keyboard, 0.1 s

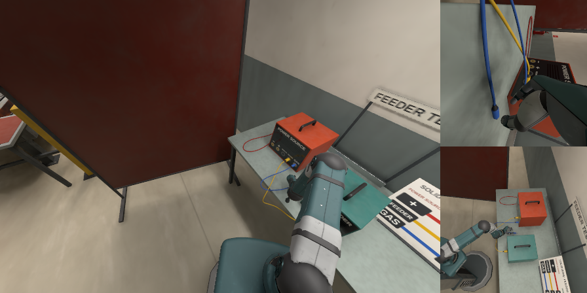R 526 898 508, 76 61 21, -26 0 96, 17, tips 15 24 124, 15 70 126, 7 43 74. Base. Camera 1749, 0 73 68, 100 0 0

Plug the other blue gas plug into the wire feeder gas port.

> d8 f8 w1 x1
